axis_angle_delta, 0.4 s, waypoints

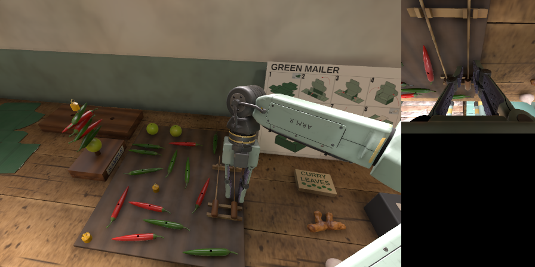R 553 -35 894, -34 0 -94, 1 -100 0, 21. Base. Camera 240 12 1357, 75 11 -65, 15 -99 0

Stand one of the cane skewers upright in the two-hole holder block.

position: 0.0 0.0 0.0; rotation: 0.14 -0.99 -0.05 0.1; gripper: 0.0
base: 0.0 0.0 0.0
